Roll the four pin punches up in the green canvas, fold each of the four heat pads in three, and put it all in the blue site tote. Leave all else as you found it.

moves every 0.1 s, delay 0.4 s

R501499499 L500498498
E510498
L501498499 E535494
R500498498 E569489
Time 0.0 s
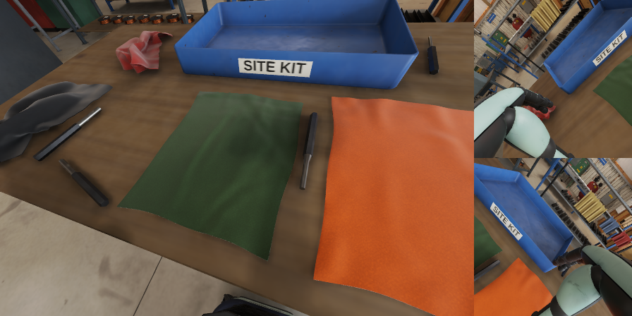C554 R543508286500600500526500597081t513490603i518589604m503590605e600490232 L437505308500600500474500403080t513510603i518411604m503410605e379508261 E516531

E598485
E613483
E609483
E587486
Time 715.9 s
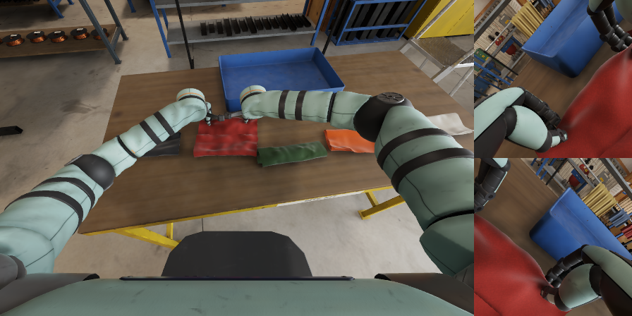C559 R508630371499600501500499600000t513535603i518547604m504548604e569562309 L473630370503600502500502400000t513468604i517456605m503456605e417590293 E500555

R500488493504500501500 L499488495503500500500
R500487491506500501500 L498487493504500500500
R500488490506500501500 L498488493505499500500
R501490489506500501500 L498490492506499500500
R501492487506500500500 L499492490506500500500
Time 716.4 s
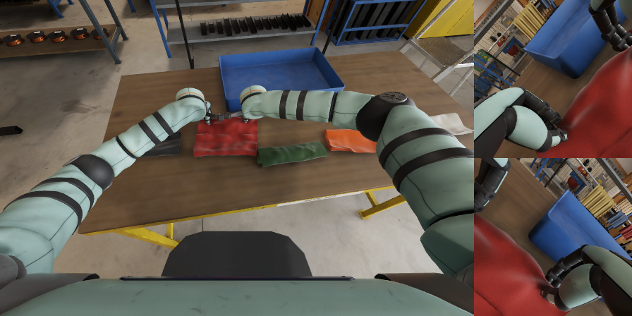C559 R508628370498600503500497600000t513535603i518547604m504548604e570562309 L472628369503600504500504400000t514468604i519456605m503456605e416589293 E500555

R500494486506501500500e505499499 L500493488506500500500
R500495485507501500500 L500494486507500500500
R501495485507500500500 L500496484507500500500
R501498484507500500500 L500499484507500500500
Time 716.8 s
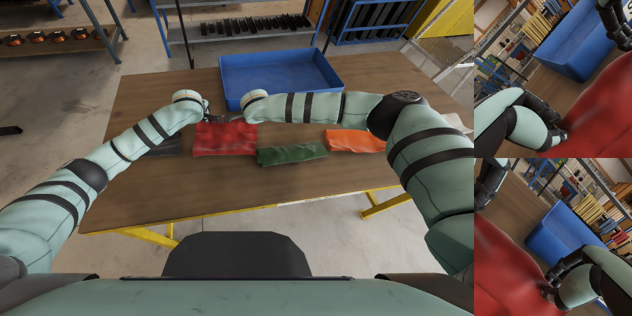C559 R508623367496599512500488599000t513535603i518547604m504548604e575561308 L471623367503599512501512401000t514468604i519456605m503456605e413591291 E500555

R500501484507500500500 L501501485507500500500
R500503485507500500500 L501502485507500500500e493506489
R500505485507500500500 L500504485507499500500
R500506486506500500500 L500506486507499500500
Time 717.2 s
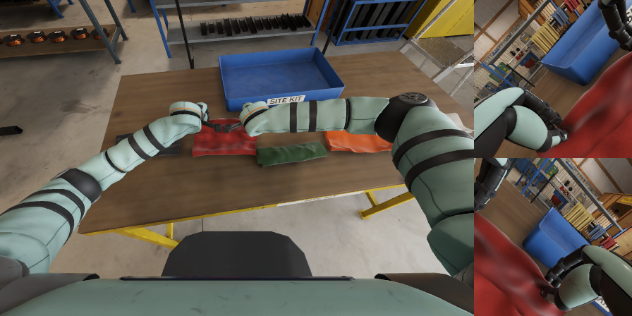C559 R508621361497597522501478597000t513535603i518547604m504548604e578562307 L471621362503598522501522402000t514468604i519457605m503456605e409594286 E500555

R500506487506501500500 L501507487506500500500
R500507487506501500500 L500508488506500500500
R500508488506500500500e499510496 L500508489505500500500
R500507490504500500500 L500507490504500500500
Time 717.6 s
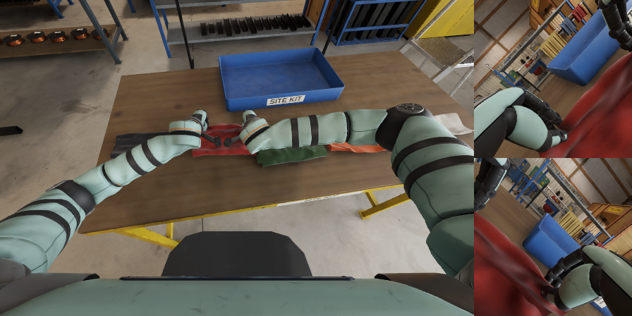C559 R508623355496594533501467594000t513535603i518547604m504548604e580567305 L471623356503594533501533405000t514468604i519457605m503455605e406598280 E500555

R500506491502500500500 L501506492503500500500
R501505493502500500500 L501504494
R501503495 L500503495501500500500
hold
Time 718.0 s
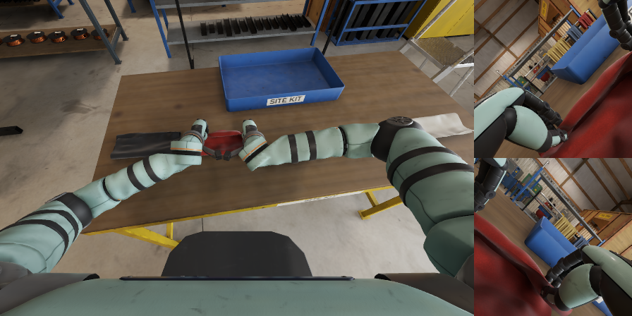C559 R508626350497591541502459591000t513535603i518547604m504548604e580573303 L471626351503591541502541409000t514468604i519457605m503455605e405601275 E500555

hold
hold
hold
Rt501503499i499497499m500499500 Lt500492497i498505498m500501499
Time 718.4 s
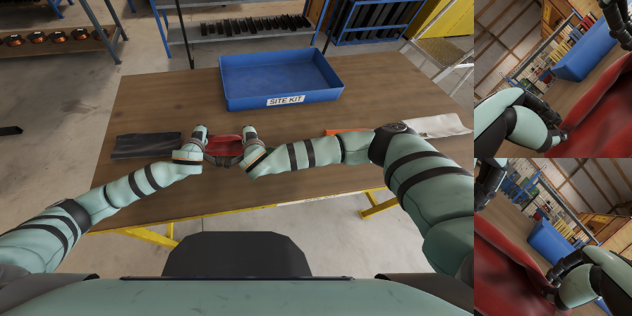C559 R508629348497590544502456590000t513535603i518547604m504548604e579576302 L471629349503590544502544410000t514468604i519457605m503455605e404603272 E500555

Rt501493501i500505501m499506501 Lt499502499i499495500m500493500
Rt500483502i500514501m499514501 Lt499513500i499485500m500485500
Rt500480502i500517501 Lt500517500i500481500m500487500
Ri500513500m500511500 Lt500516500i500482500m500486500
Lt500509500i500490500
Rt500497500 Lt500503500i500496500
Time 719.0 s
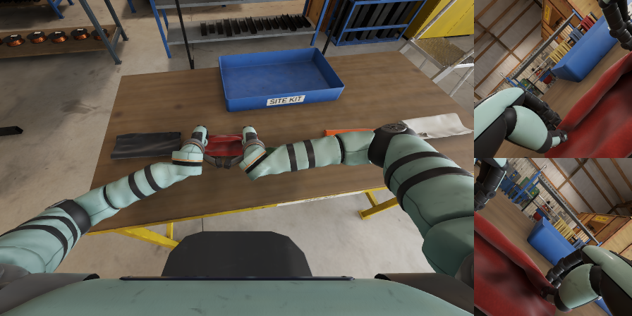C559 R508629348497590544502456590004t513533603i518549605m504550605e579576302 L471629349503590544501544410003t513469604i518455605m503452605e404603272 E500555

hold
hold
hold
R500498499 L500498499
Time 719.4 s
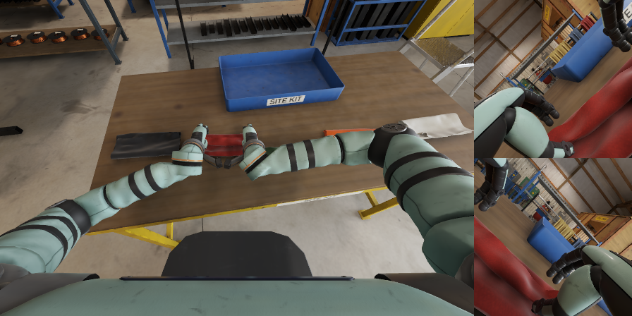C559 R508629348497590544502456590036t513515605i518563605m503563605e579576302 L471629349503590544501544410036t513485604i518436605m503437605e404603272 E500555

L500497499
R500497499 L501497499
R500497498 L501497498
R501497498 L500497498
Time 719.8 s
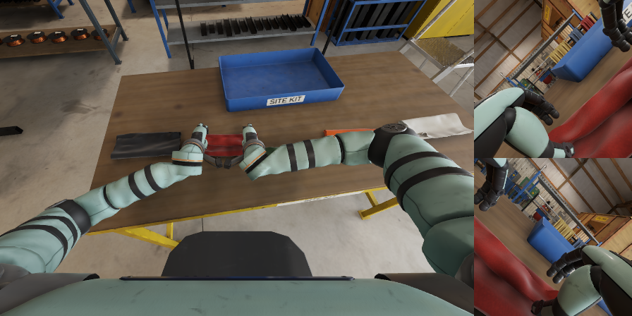C559 R508629348497590544502456590037t512515605i518564605m503564605e579576302 L471629349503590544501544410037t513486604i518436605m503436605e404603272 E500555

R501496498 L500497498
R500496498 L500496498
R500497497 L500497497
R500497496 L500497496
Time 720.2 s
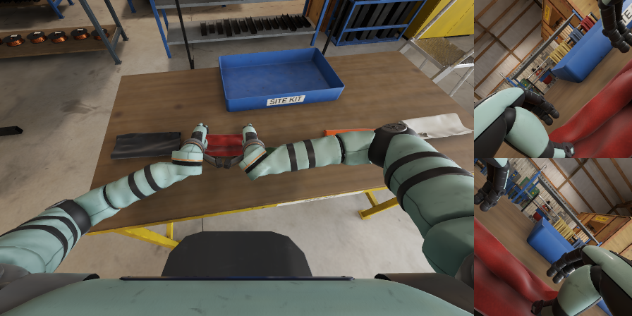C559 R508629347497590544502456590037t512515605i518564605m503564605e580576302 L471628348503590544501544410037t513486604i518436605m503436605e404603272 E500555

R500497495 L500496496
R500496494 L500496494
R500495492499500500500 L500496492499500500500
R500495490497500500500 L500495490497500500500
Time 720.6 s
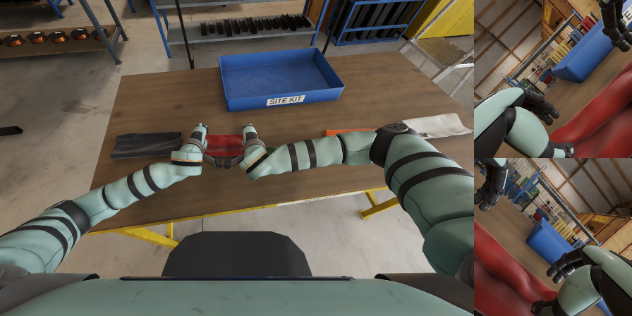C559 R508628347497590544502456590037t512515605i518564605m503564605e580576302 L471628347503590544501544410037t513485604i518436605m503436605e404603271 E500555

R501494488496500500500e502497501 L501493488496500500500e499500500
R501492487495500500500 L501491488495500501500
R500489488493500500500 L500489488493500501500
R500486490490500500500 L500486489490500500500
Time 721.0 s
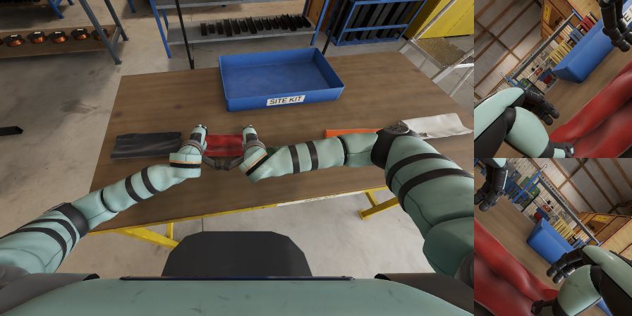C559 R508626344497590543502458591037t512515605i518564605m503564605e581576301 L471626345503590543502543410037t513485604i518436605m503436605e404604270 E500555

R500483491488500500500 L501483491488500500500
R500480493486500500500e502482506 L501480493486500500500
R501477496485500499500e502478508 L500477495485499500500
R500481497488500499500e501483506 L501481497488500500500
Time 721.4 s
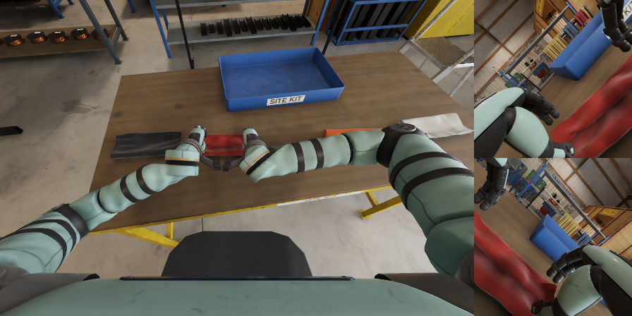C559 R508623339497594534502466594037t512515605i518564605m503564605e582575301 L471623339503594534501534406037t513485604i518436605m503436605e404604270 E500555

R500491498494500500500e500492503
L500496499
hold
hold
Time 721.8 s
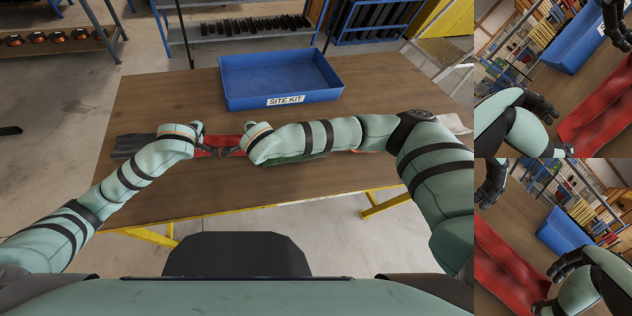C559 R508615336497599514501486599037t512515605i518564605m503564605e583568304 L471615336503599513502513401037t513485604i518436605m503436605e409605273 E500555

R500498499
R501498500t500498500i500502500m500502500 L501499500499500500500t500503500i500497500m500497500
R503499503498500500500t500492500i500508500m500508500 L501499502497500500500t500509500i500491500m500491500
R506500507495500500500t500487500i500513500m500513500 L500499505495500500500t500514500i500486500m500486500
R508500512492499500500t500487500i500513500m500513500 L500500509492501500500e504493512
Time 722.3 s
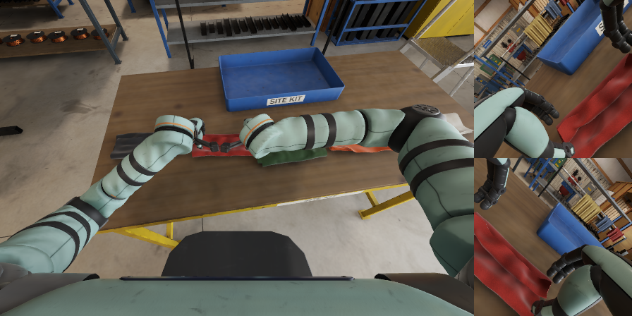C559 R508613335497599510501490599037t512515605i518564605m503564605e583565305 L471613336503599511501511401037t513485604i518436605m503436605e411605275 E500555

R509501515490499500500i500508500 L502502511490501500500e506491515
R509503515490499500500 L501503512490501500500
R507504515490500501500m500501500 L500504512490501500500
R504504514490500500500 L500505512490500500500
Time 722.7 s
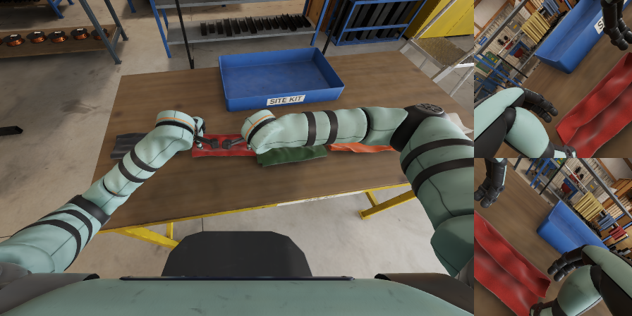C559 R509614337497600507501493600049t512509605i518571605m503570605e585565304 L471613337503600506501506400051t513492604i518428605m503428605e413604276 E500555

R502505514490499500500 L500506513490500499500
R501508515490499500500 L500508514490501499500
R501511514490500500500 L500510514490500500500
R500512510492500500500 L500511511491500500500
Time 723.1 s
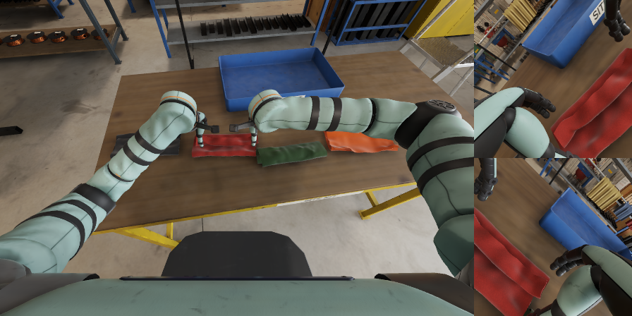C559 R513616344497600491500509600066t512500605i518578605m503579605e586562304 L471616342503599490499490400065t513499604i518421605m503421605e416601282 E500555

R500513506494500500500 L500512506493500500500
R500512502495500500500 L500512502496500500500
R500510499497500500500 L499510499498500500500
R500508497 L500508497499500500500
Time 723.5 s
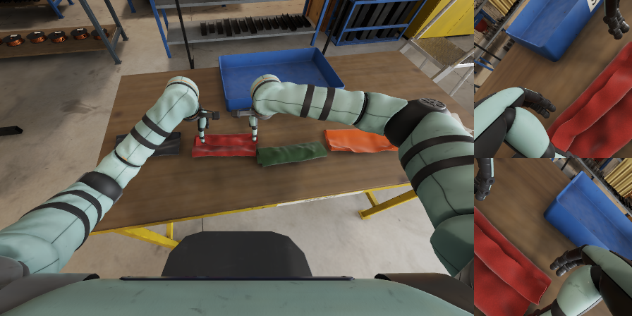C559 R513620350497597474499526597066t512500605i518578605m503579605e582563306 L472620348503596474499474403065t513500604i518421605m503421605e420597288 E500555

R500505497500500500500 L500506497
R500502498
L500499499500500500500
hold
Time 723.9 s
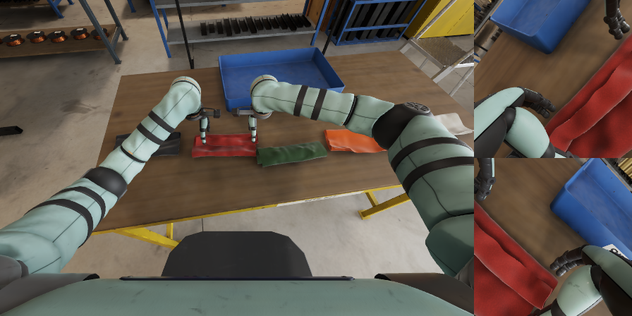C559 R513626351497594466499534594066t512500605i518578605m503579605e579566306 L471626350503594466499466406065t513500604i518421605m503421605e422596289 E500555

hold
R500499497 L500499496
R500499495 L500499494
R500499492 L500498493
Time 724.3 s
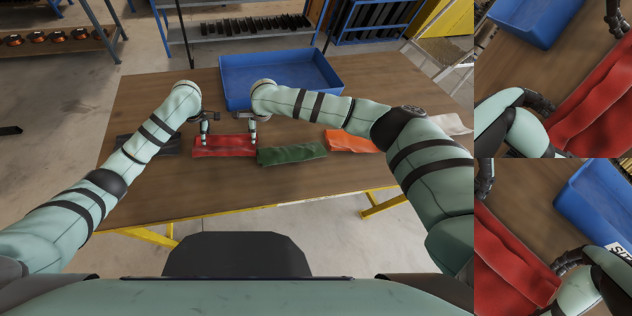C559 R513628351497594466499534594066t512500605i518578605m503579605e579567305 L471628350503594465499465406065t513500604i518421605m503421605e422597289 E500555

R501499491 L500498491
R501499491 L500499490
R500499491499500501500 L500499491
R499499490 L500498491
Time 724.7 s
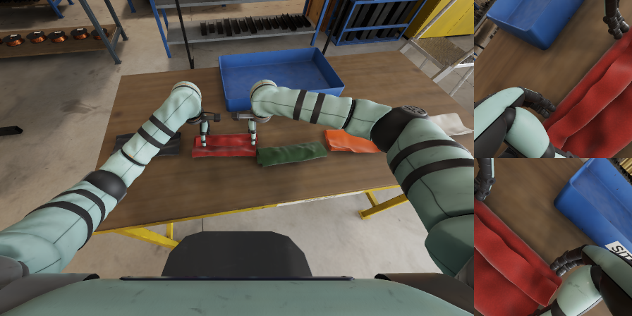C559 R513628350497594466499534594066t512500605i518578605m503579605e579567305 L471628348503594466499466406065t513500604i518421605m503421605e421598288 E500555

R500498491 L500498490
R501498491 L500498490
R501498490 L500498491
R500498490 L500497491
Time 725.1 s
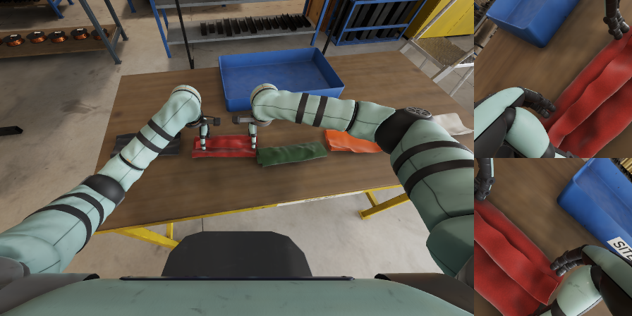C559 R513628346496594466499534594066t512500605i518578605m503579605e581567305 L471628345503594466499466406065t513500604i518421605m503421605e420599286 E500555

R499497491 L500497491
R500497491 L500497491
R500497491 L500497490
R500497491 L500497490
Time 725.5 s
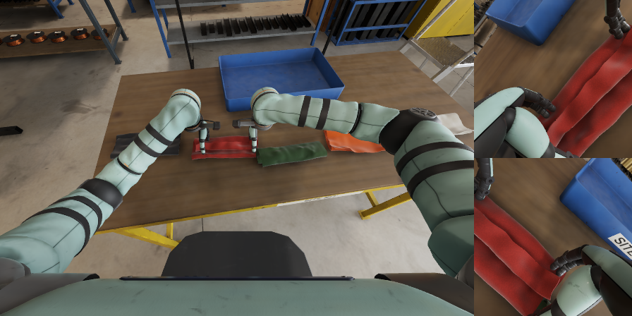C559 R513628342496594466499534594066t512500605i518579605m503579605e583567304 L471628341503594466499466406065t513500604i518421605m503421605e419600284 E500555

R500496490 L500497491
R500497490 L500497491
R500498491501500500500 L501498491501500500500
R500499491 L500499490
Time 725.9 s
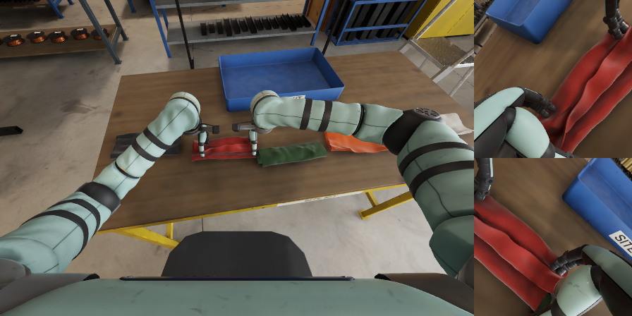C559 R513627339496594466499534594066t512500605i518579605m503579605e584567304 L471627337503594466499466406065t513500604i518421605m503421605e418601282 E500555

R500498490502500500500 L500498490502500500500
R500498490503500500500 L500498490
R500498490503500500500 L500498490502500500500
R500497490503500500500 L501497490504500500500
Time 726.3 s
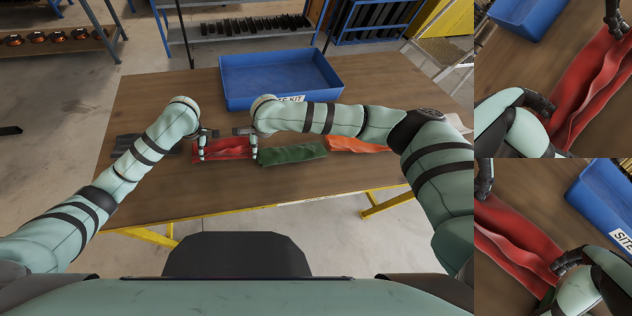C559 R513627335496594467499533594066t512500605i518579605m503579605e585567303 L471627333503594467499467406065t513500604i518421605m503421605e416602281 E500555

R500496490503500500500 L501495490504500500500
R500495491504500500500 L500495491504500500500
R500494492505500500500 L500495492505500500500
R500494493505500499500 L500494494505500500500
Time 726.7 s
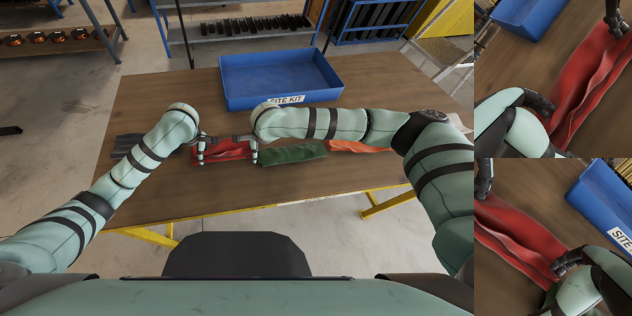C559 R513626331496596471499529596066t512500605i518579605m503579605e587567303 L471626330503595470499470405065t513500604i518421605m503421605e415604278 E500555

R500493495505500499500 L500493495504500500500
R500491496505500500500 L500491495505500500500
R500490496505500500500 L500490496505500500500
R500491496505500500500 L500491497505500500500
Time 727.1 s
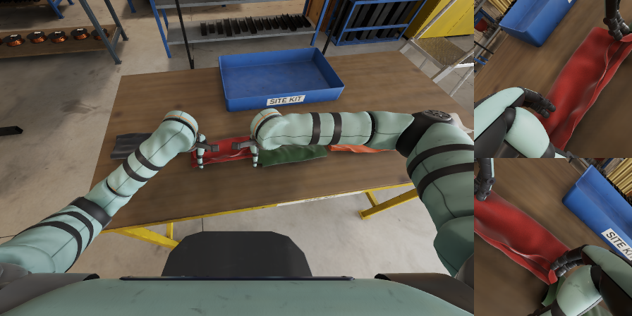C559 R513625328496597477499523597066t512500605i518579605m503579605e588567302 L471625326503597477499477403065t513500604i518421605m503421605e413605275 E500555

R500492497504500500500 L500492497504500500500
R500493498503501500500 L500493498503500500500
R500495498502500500500 L500494499503500500500
R500497499501500500500
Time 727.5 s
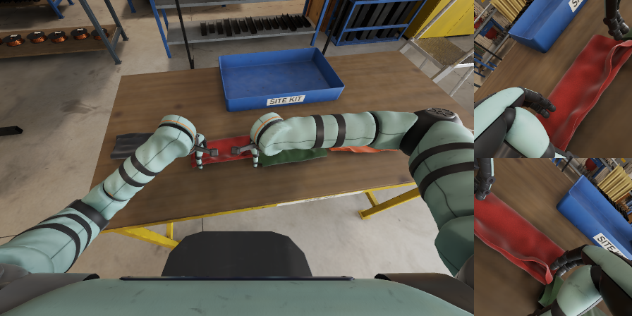C559 R513621327497599485499515599066t512500605i518579605m503579605e589565302 L471621325503599485499485401065t513500604i518421605m503421605e412606274 E500555

hold
hold
hold
Le490488510
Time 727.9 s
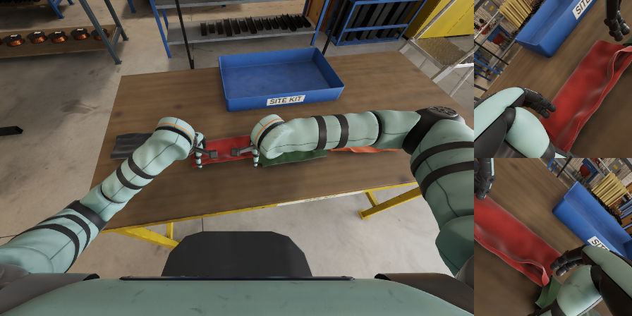C559 R513619326496599489499511599066t512500605i518579605m503579605e589565302 L471619325504599490499490401065t513500604i518421605m503421605e411606273 E500555

Le477472521
L500498499e474463525
Le477460525
Le482462522
hold
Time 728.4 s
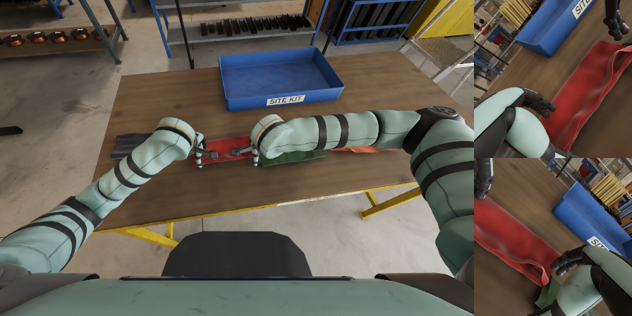C559 R513619327496599489500511599066t512500605i518579605m503579605e589565303 L471619325503599490499490401065t513500604i518421605m503421605e409604275 E500555

Le498492504
hold
hold
hold
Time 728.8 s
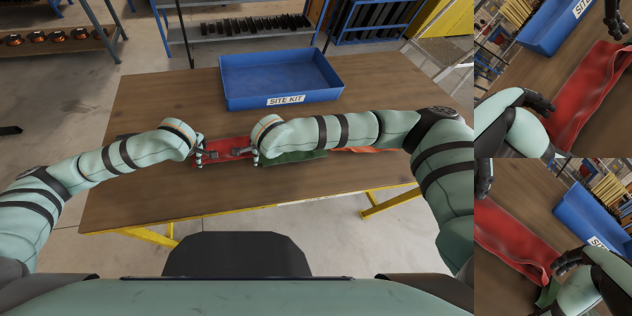C559 R513619326496599489500511599066t512500605i518579605m503579605e589564302 L471619325503599490499490401065t513500604i518421605m503421605e399587285 E500555

R499499502501499500500t500504500i500496500m500496500 L500499501501498500500t500494500i500505500m500505500
R497500506502497500500t500509500i500490500m500490500 L500500504502497500500t500493500i500511500m500511500
R496501510503496501500t500502500i500499500m500499500 L500501506503496500500i500506500m500507500
R495501512503496501500t500506500i500496500m500498500 L500502507503495500500t500494500i500505500m500505500
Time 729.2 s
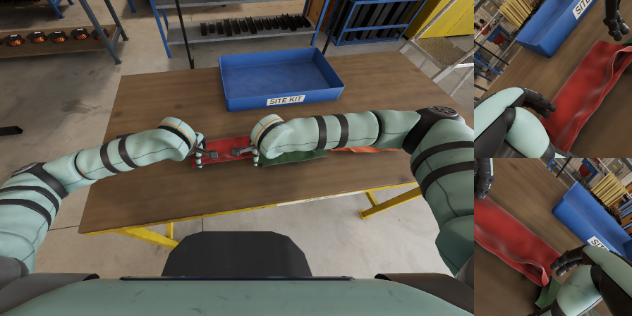C559 R513619326496599489500511599066t512500605i518579605m503579605e589565302 L471619325503599489499490401065t513500604i518421605m503421605e398585286 E500555

R494501513503495501500t500502500i500497500m500497500 L499502508503495501500t500497500m501500500
R494501513504495501500t500504500i500496500 L499501508504495501500t500493500i500505500m500502500
R495501513504495500500t500504500i500496500m500495500 L500501508504494500500t500499500i500501500m500500501
R495501513503495500500t500501500i500500499m500499500 L500502508504495500500t500494500i500504500m500502500
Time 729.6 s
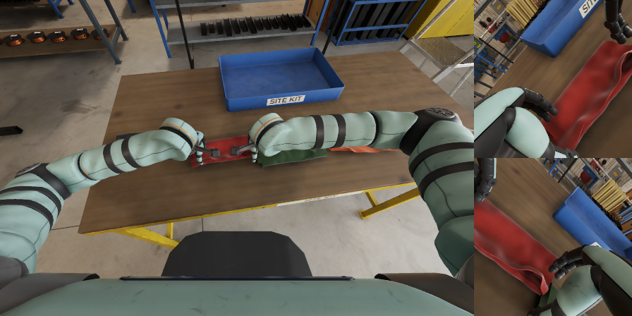C559 R512620330496600492495508600056t512505605i518573606m503574605e589565302 L471620327504600493504493400051t513494604i518429605m503429605e399586286 E500555

R495501511503496501500t500505500i500496500m500498500 L500501507503496500500t500501500i500501500m500502500
R496500509503496501500t500501500i500499500 L500501506503496500500i500501500
R497500507502497501500t500503500i500497501 L500500504503497500500t500502500i500499500
R498500504502498501500t500501500i499500500 L500499502502498500500
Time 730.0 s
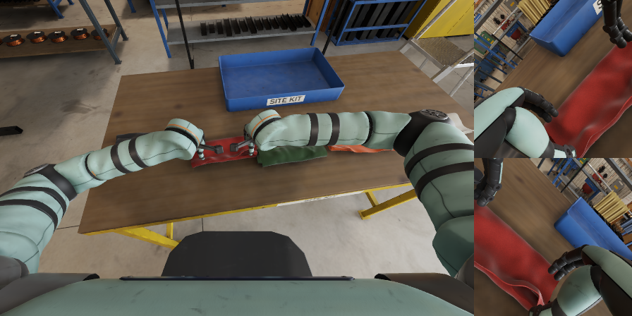C559 R509621337497600496487503599048t512509605i518569605m503569605e587567303 L471621332504600498513498401045t513489604i518432605m503430605e401588286 E500555

R499499501t500500499i500501500
Rt500499500i500501500
Rt500499500
hold
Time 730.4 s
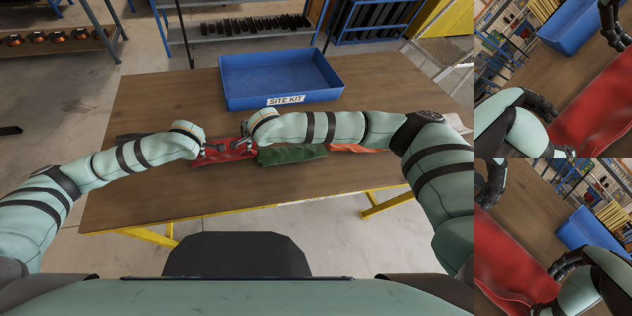C559 R507622341496600499482500598044t512511605i518567606m503568605e586567303 L471622335504600502518502402043t513489604i518433605m503432605e403589286 E500555

hold
R499501501 L500501501
R498503502500500499500 L499504502
R497506503 L498506503
R497507503 L498507503
R498508502500501500500 L499508502500500501500
R499509501 L500509500
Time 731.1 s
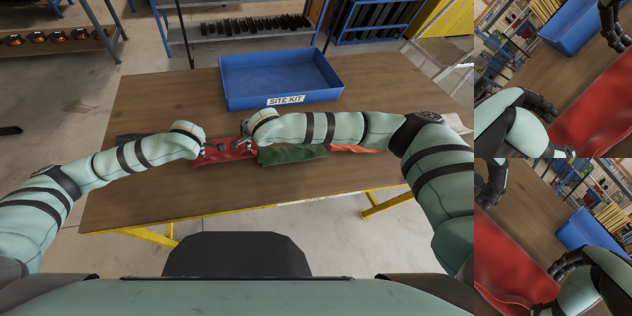C559 R507623342495600500482499598045t512510605i518568606m503568605e586568303 L471623335504600503518502402044t513489604i518433605m503432605e403589286 E500555

R500509500500500500500 L500509499
R500509499 L500509499
R500508499e498502500 L500508499
R500507499 L500506499
